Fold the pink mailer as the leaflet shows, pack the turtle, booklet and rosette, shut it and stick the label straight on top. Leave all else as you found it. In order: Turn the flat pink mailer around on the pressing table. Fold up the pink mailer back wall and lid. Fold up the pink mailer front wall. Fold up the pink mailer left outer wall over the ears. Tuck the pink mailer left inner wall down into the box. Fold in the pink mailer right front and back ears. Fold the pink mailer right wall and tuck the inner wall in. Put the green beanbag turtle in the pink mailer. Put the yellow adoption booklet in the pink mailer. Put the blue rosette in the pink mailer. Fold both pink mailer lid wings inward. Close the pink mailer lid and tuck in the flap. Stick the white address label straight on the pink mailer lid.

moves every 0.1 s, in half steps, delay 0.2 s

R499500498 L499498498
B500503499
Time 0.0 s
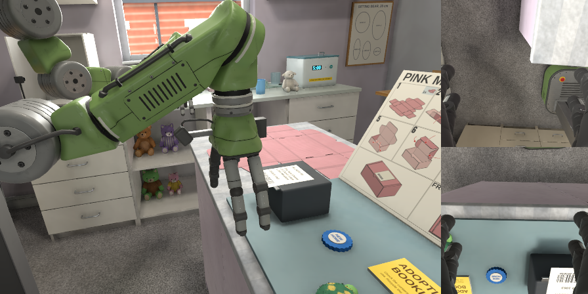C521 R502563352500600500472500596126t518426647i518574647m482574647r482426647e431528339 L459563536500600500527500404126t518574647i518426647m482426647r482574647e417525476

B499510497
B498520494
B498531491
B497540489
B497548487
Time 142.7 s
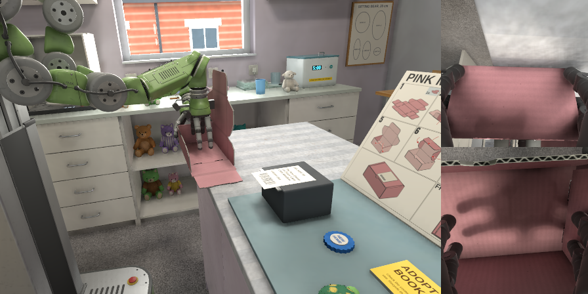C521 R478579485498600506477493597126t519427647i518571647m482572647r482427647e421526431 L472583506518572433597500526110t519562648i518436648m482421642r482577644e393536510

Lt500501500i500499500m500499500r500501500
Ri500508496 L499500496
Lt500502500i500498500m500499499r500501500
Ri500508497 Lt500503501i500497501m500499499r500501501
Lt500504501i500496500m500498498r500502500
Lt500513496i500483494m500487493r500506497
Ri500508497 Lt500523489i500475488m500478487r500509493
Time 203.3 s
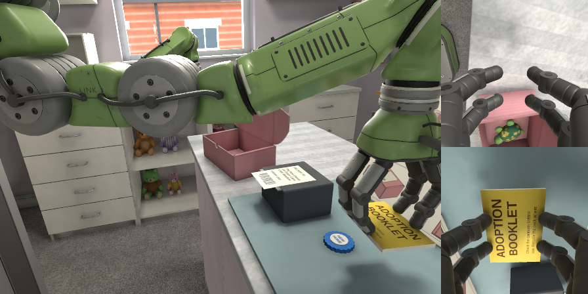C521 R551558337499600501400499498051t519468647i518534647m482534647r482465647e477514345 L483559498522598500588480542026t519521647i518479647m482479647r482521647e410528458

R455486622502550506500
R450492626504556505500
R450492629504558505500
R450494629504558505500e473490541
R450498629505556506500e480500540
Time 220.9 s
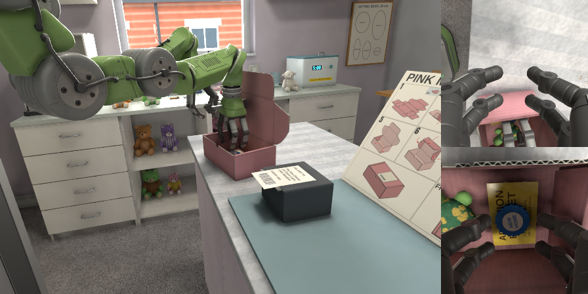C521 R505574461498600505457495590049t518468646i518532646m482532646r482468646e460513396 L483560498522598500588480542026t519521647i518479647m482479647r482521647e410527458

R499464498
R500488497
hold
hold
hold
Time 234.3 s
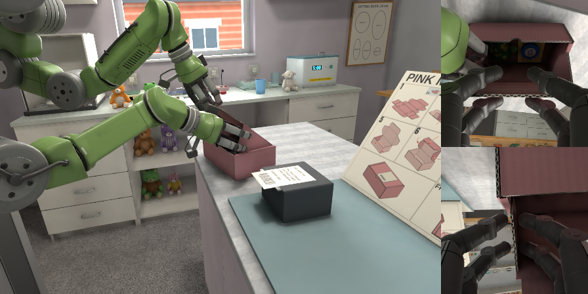C521 R510562426580548537459498591011t519486647i518513646m482514646r482487646e418539338 L489542442539590518458500591026t519521646i518479647m482479646r482521647e399525438

R456478476489498518500
R460478468483498528500
R478484459478498537500
R508490448474498548500
R538496444471498555500
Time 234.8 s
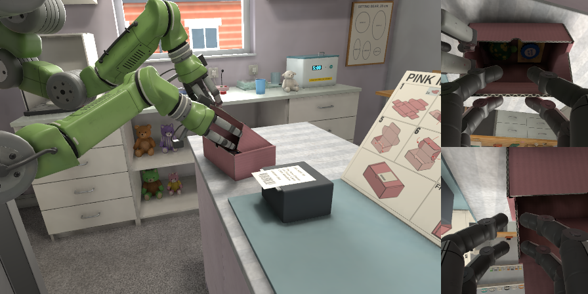C521 R502558419568566532458500591012t519486647i518514646m482515647r482486647e417533337 L489542442539590518458500591026t519521646i518479647m482479647r482521647e399525438

R560496447471490555500
R573494457470476550500
R573492470474460545500 L497502500m500500499
R568492483476446538500 L495506496
R563496490478436537500 L491512494500498503500
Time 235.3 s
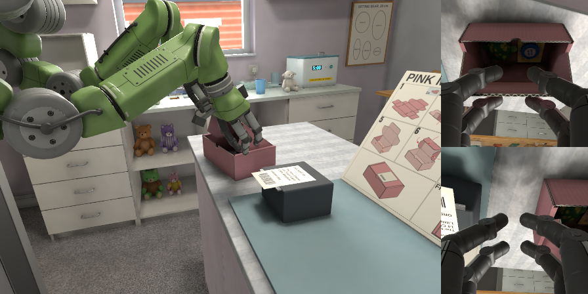C521 R515559407528594519443500582012t519486647i518514646m482515647r482486647e436524356 L489542442539590518458500591026t519521646i518479647m482478647r482521647e399525438

R561496494478432534500 L485518494
R560496500482432529500 L481522492498500504500
R556500508486432518500 L480524493498500504500
R552506516493430500500 L481522492
R547514525502428486500 L481522492500498503500m500500501
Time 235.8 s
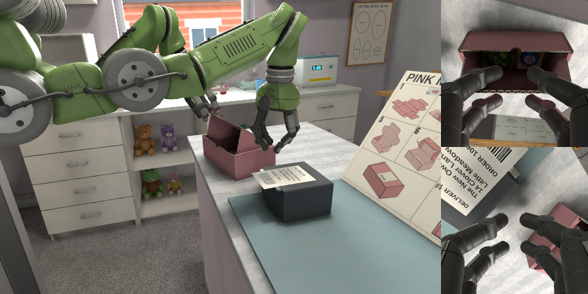C521 R530559405491599508408489538012t519486647i518514646m482515647r482486647e467511369 L486547441537591518457500590026t519521646i518479647m482479646r482521647e395526438

R543518530507428477500 L480524493
R543520533509428473500 L482524493
R544522537509430473500 L485526494499500498500m500501500
R544524544509434476500 L488526494500500497500
R542528561508450481500 L489528496m500501500
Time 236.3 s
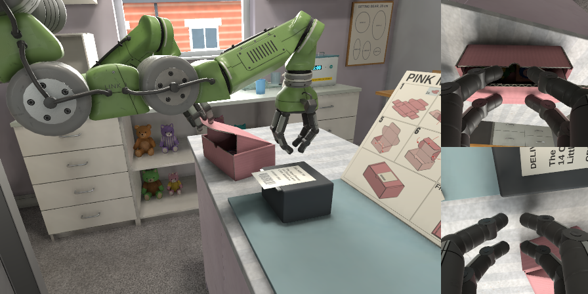C521 R543563412502600509403504475012t519486647i518514646m482515647r482486647e474518374 L482553439536591518457500590026t519521646i518479647m482479647r482521647e391529439

R539534584506472488500 L489528496502500496500
R529536604502488493500 L489528496
R512532612 L488526497502500496500
R492524614 L489518496m500501500
R468516613 L492510499
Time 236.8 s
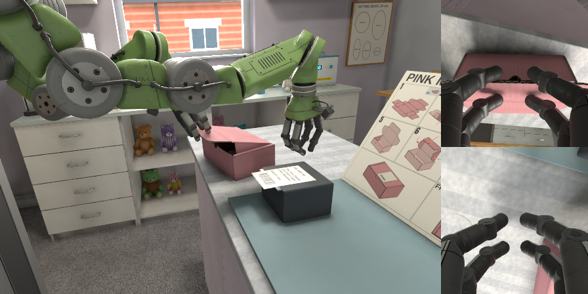C521 R552571430506599513413512451012t519486647i518514646m482515647r482486647e481518382 L480559438539590519456500590026t519521647i518479647m482479647r482521647e386532439

R452508605 L496502498
R446506594
R447502578
R446498561
R451496538
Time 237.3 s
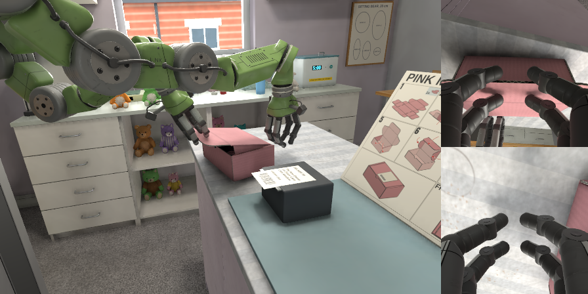C521 R542575459507599513413513452012t519486647i518514646m482515647r482486647e480511399 L479561438540590519456500590026t519521647i518479647m482479647r482521647e384533440

R456498518
R467498503
R478498497
R488498494
Re496520498 Lm500499500e513526497
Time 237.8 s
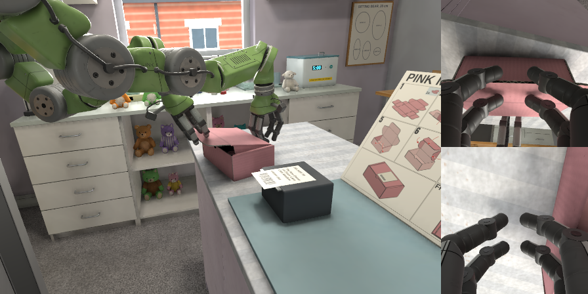C521 R533574464508599514413514452012t519486647i518514646m482515647r482486647e474514400 L479561438540590519456500590026t519521647i518479647m482480647r482521647e384533440

hold
hold
Lr500501500
hold
L496504498502500499500
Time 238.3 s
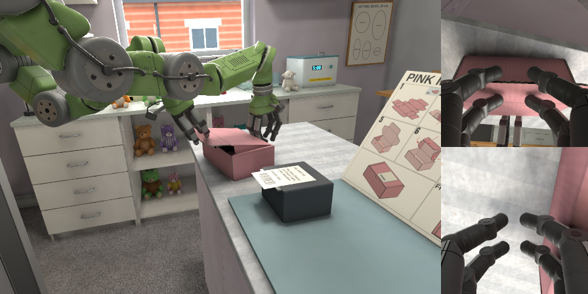C521 R532574464508599514413514452012t519486647i518514646m482514647r482486647e474516400 L479561438540590519456500590026t519521647i518479647m482479647r482521647e385536439

L495512496502500496500
L495524496502500493500
L494534495506500491500
L494538495507500487500
L495536496508500481500
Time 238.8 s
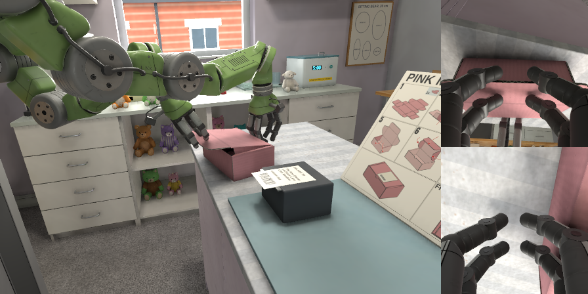C521 R532574464508599514413513452012t519486647i518514646m482514647r482486647e474516400 L479565438543588521456500590026t519521647i518479647m482479647r482521646e382538440

L496532498512500476500
L499528498517500469500r500499500
L500526500519500465500
L501528502518500464500
R499500498 L504528502516500465500
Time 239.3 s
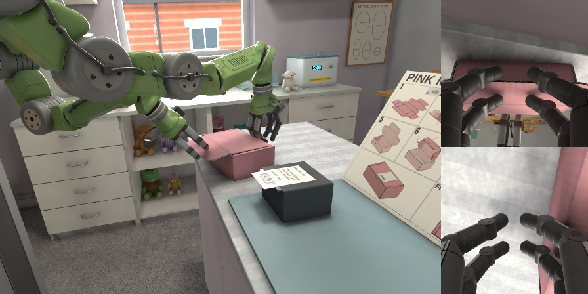C521 R532574464508599514413514452012t519486647i518514646m482514647r482486647e474516400 L479573438562573531456500590026t519521647i518479647m482479646r482521646e370543445

Rm500501500 L507530502517500467500
L509530506519500465500
Ri500501500m500502500 L510530507519500465500m500499501r500500501
Rm500503500 L512528506517500467500
L515526506517500467500
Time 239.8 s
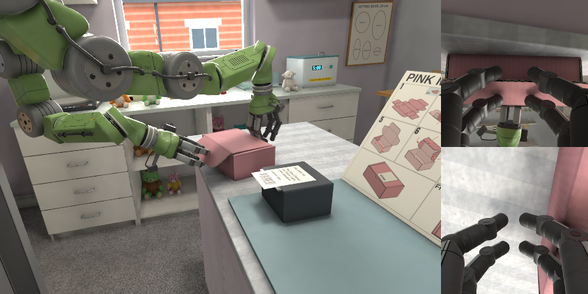C521 R532574464508599514413513452011t519486647i518513646m482512646r482486647e474515400 L481578439581544539456500590026t519521647i518479647m482479646r482520646e363547451

Ri500503501m500505501 L515516506512500473500r500501501
Rm500506502 L515502506506500485500m500499502
Ri500504501m500507502 L512484506500500500500
Ri500505501m500508502 L508468504493500513500
Ri500506502m500509502 L504456502489498521500
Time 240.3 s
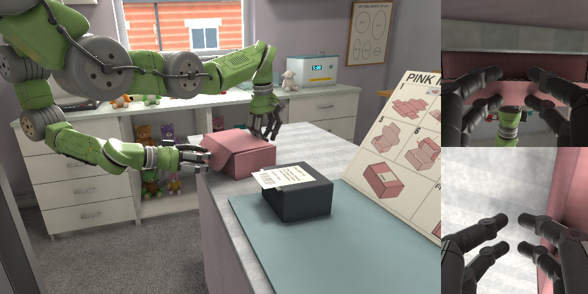C521 R533574464508599514413514452009t519486647i518511646m482510645r482486647e474515400 L484580440587525542457500590026t519521647i518479647m482480646r482520647e363550451

Ri500507502m500510503 L506452501488498524500t499500500m500498501
Ri500508502m500511503 L507454502488498524500r500502500
Ri500509502m500512503 L510456503487498523500m500497501
Rm500512503 L514458505489498521500
Ri500510502m500513503 L514458505489498521500r500502501
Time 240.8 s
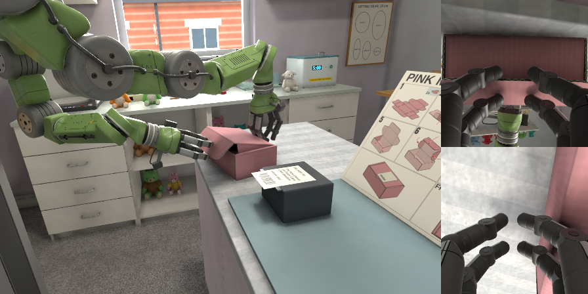C521 R533574464508599514413514452009t519486647i518511646m482511646r482486647e474515400 L483571440582543539457500590026t518521647i518479647m482480646r482520646e363546450

Rm500514503 L515460506492500516500
Ri500510502 L519466508
Ri500510502m500514503 L524480512504498492500m500496502
Ri500510502 L528498514510498480500t499499500
Rm500514502 L527512512510498480500
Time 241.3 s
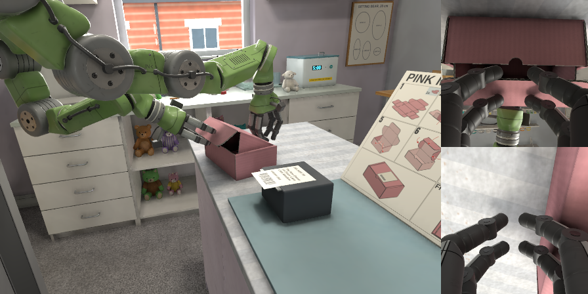C521 R533574464508599514413514452011t519486647i518513646m482512646r482486647e474515400 L487561441577552537457500590027t518521647i518479647m482480646r482520646e368545446

Ri500511502m500514502 L524518512507500490500r500503502
Rm500513502 L520514510498500504500m500496502
Ri500506501m500509501 L510510507490498520500m500497502
Ri500504501 L504510502488498524500t501500500
Ri500502501m500506501 L500514500490500520500m500498501
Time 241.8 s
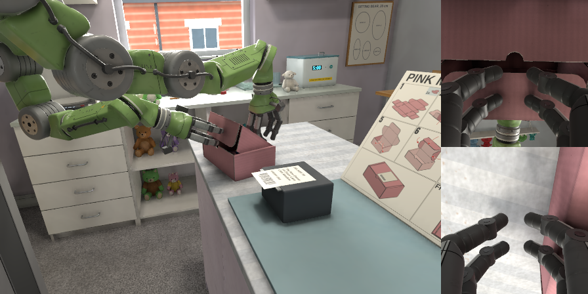C521 R533574464507599514413513452017t519486647i518519648m482519647r482486647e474515400 L491564444579547538457500590026t518520647i518479647m482478647r482521647e370546445

Ri500501501m500505502 L499516498
Ri500500501m500504501 L499510498m500499500
Ri500499500m500504501 L502506499
Ri500499499m500503501 L502502499m500500499r500501500
Ri500498499m500503501 Lm500501499
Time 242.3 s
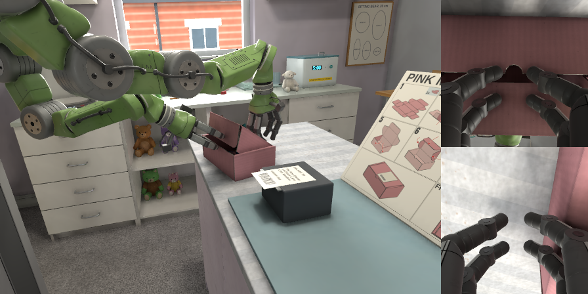C521 R532574464507599514413513452017t519486647i518519648m482518648r482486647e474515400 L491567444575555536457500590026t519520647i518479647m482477648r482522647e371546444

Ri500498499m500502501
Ri500498499 Lm500501500r500500499
R494498495m500502500 Lm500501500
R488488491m500502500
R482478489i500499500 Lr500499500
R475470487 Lm500501499
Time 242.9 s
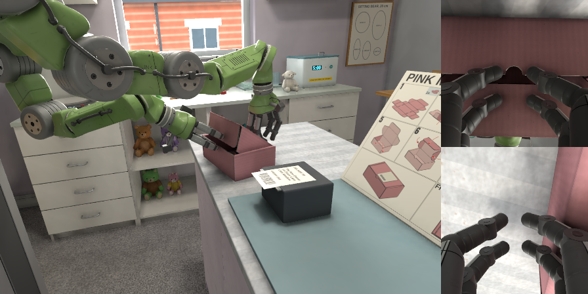C521 R532574464507599514413513452013t519486647i518515646m482516647r482486647e474515400 L491567444575555536457500590026t519520647i518479647m482478647r482522646e372546443

R471470485502500499500m500503501
R469472483503500500500 Lm500501500r500498501
R469476483504500502500
R471478485505498504500i500502501m500501500
R471482485504498505500
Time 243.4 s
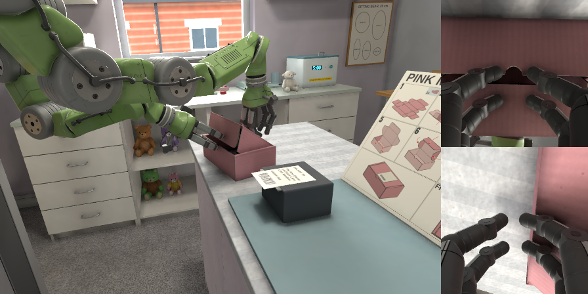C521 R526566461508598516413514453011t519486647i518513646m482516647r482486647e468518395 L491567444575555536457500590026t519520647i518479647m482479646r482521647e372546443

R473486485504498505500m500501500 Lr500499500
R475490484i500504501m500501500
R475494484502500503500i500505501
R473496485i500506501
R472500486i500507502
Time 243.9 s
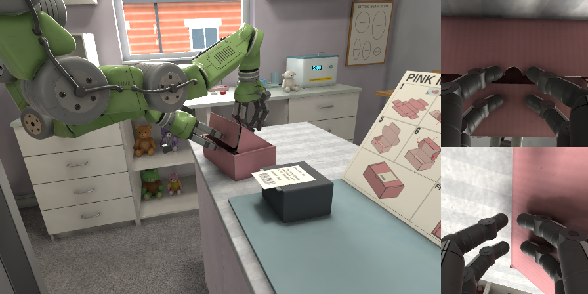C521 R519562457505598519413514452009t519486647i518511646m482514646r482486647e464520391 L491567444575556536456500590026t519520647i518479647m482479647r482521647e372546443

R472498486i500509502
R471498485500500500500i500510503 Lm500499500
R473498485i500511503
R482502489
Ri500513503 Lr500501499
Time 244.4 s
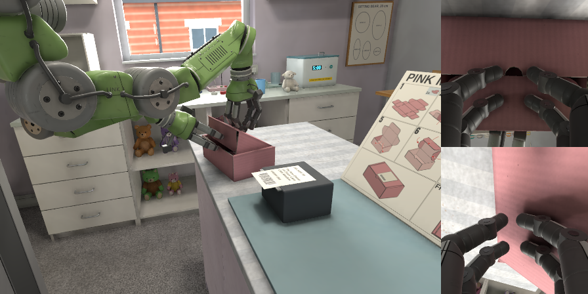C521 R514561455505598520413514452008t519486647i518510645m482514646r482486647e461522388 L491567443575556536457500590026t519520647i518479647m482480647r482520647e372546443

R495506496
Ri500514504
Ri500515504 Lr500501500
R496506498i500516505m500503502 Lm500498501
R495508496i500517505 L499494498r500500501
R493512498i500517505 L492494496
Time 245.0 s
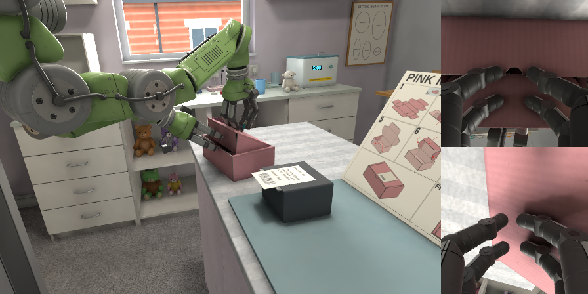C521 R512560454505598520413514452009t519486647i518510645m482514646r482486647e459522387 L491567443575556536457500590025t519520647i518479646m482480646r482521646e372546443

R492520496i500518505 L483492491
R491528494 L475492487500498497500
R491534494i500518504m500500499 L472492493500496497500
R492534496m500499499 L472492506500492497500
R496528498m500498499 L472490519502486499500
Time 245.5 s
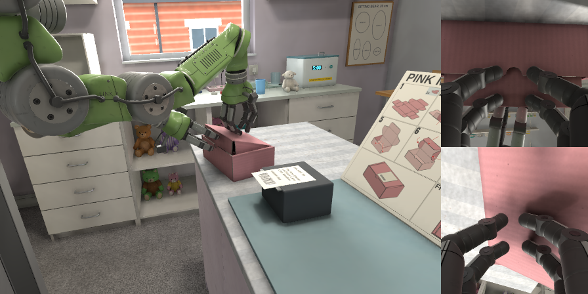C521 R510564453505598519413514452016t519486647i518518648m482516648r482486647e458525386 L486566442575555537456500590025t519520647i518479646m482478647r482521647e368545446

R496522498i500508502 L472488526500482500500m500501500
R498516497i500505502 L476488528500482500500
R499516498i500504502 L482492526500484500500
Ri500504503e499522498 L491496517
Ri500503503 L498498507500496500500
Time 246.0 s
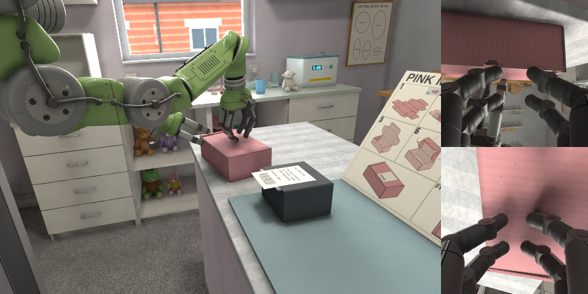C521 R510567453505598519413514452019t519486647i518521647m482515647r482486647e457526385 L480564447570555545446500584025t519520647i518479646m482479647r482521647e366544447

Ri500502502 L500500500
Ri500501502
Ri500500502
Ri500499502
Ri500498502
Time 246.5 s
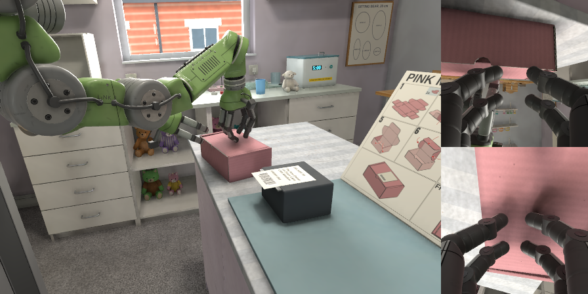C521 R510567453505598519413514452018t519486647i518520647m482515647r482486647e458527386 L479563449569554548443500582025t519520647i518479646m482479647r482521647e366544447

Ri500498501 L504502502
Ri500497501 L506502501
Ri500496501
Ri500496500 L503500500
Ri500495500
hold
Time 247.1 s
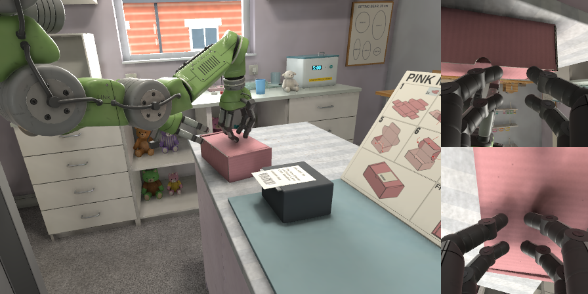C521 R509567453505598519413513452012t519486647i518513647m482515647r482486647e458527386 L480564449569554548443500582025t519520647i518479646m482479647r482521647e366544446

Rt500499500i500503502m500501500r500499500
R500496497t500496500i500507502m500503500r500496500 L496494508501492502500
R502480499i500508502 L493488520498484504500
R505462494505510496500i500509501 L495482539493482508500
R508452484507522492500i500503500 L498478554490482513500
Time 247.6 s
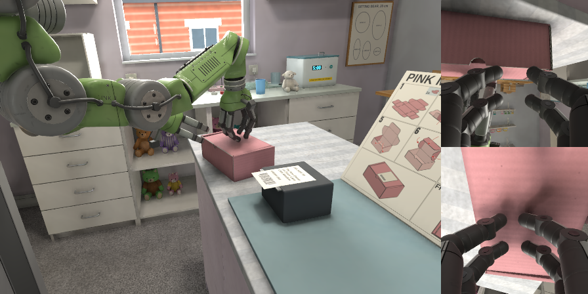C521 R510566453505598519413513452018t519483647i518516648m482517647r482483647e458526386 L479563451566555551439500579025t519520647i518479646m482479647r482521647e367544446

R512462466509538488500i500500499m500501500 L510478566485496524500
R519476455511554484500 L525480572480512533500
R524488449513562480500 L538480576475524537500
R525490451515564481500e469536466 L542482578472528536500
R520492457519562488500 L539484581474530538500
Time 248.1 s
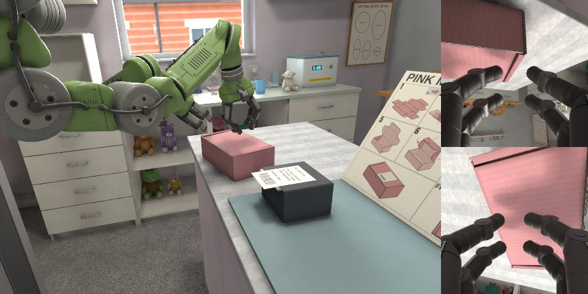C521 R514558446521595522405525482021t519482647i518519647m482518647r482482647e454528381 L482559466553573544439497579025t519520647i518479646m482479647r482521647e375542440

R513496465526558498500 L533488583478532537500
R502498473533554507500 L520490588489540536500
R493500478540550512500 L503496593500548533500
R490502480545548516500 L493500596507552530500
R488504481546546518500 L491504597510554530500
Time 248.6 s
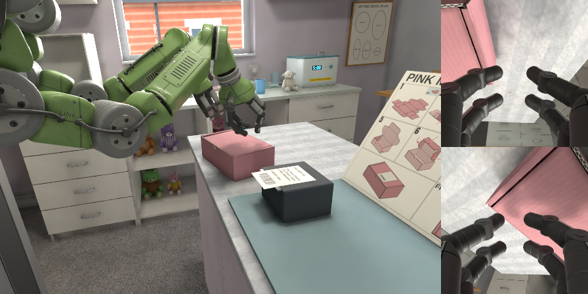C521 R518557437537588529412522542021t519482647i518518647m482518647r482482647e445535369 L490557490532593516471494596026t519520647i518479646m482479647r482521647e407531450

R490502480546546518500 L493504596510554530500
R491502482545548516500 L494504598510554530500
R491504482545548516500 L493504593512552529500
R489504483546548518500 L494504588511550527500
R488504481546548518500 L495502559509536518500
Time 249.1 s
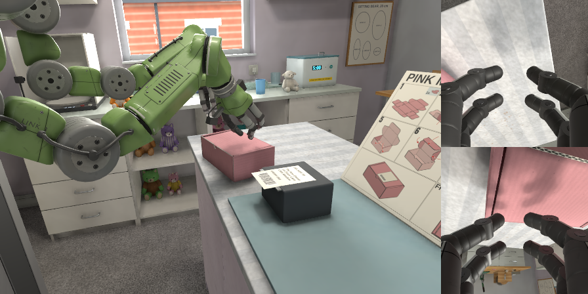C521 R515557433540579546435490575021t519482647i518518647m482518647r482482647e438539360 L489558513515598512517486598026t519520647i518479646m482479647r482521647e418524463

R488502481547548515500 L497500530506518511500
R488504481547548515500 L498502507
R488504481548546516500
R489504483546546518500 L499500496502500499500
R491504484545548516500
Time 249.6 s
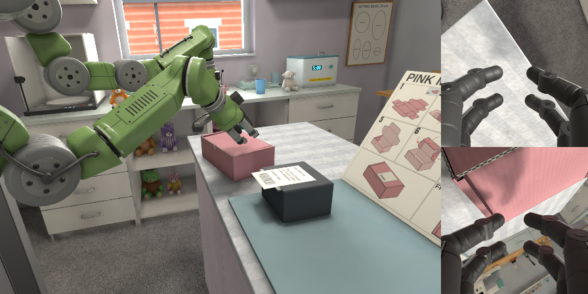C521 R513558429553563557478446581021t519482647i518518647m482518647r482482647e423544348 L488559524506599514539485591026t519520647i518479646m482479647r482521647e426520471

R489504486545548516500
R488504484546548518500
R488502484548548516500
R489502486547548515500
R489504486544544514500
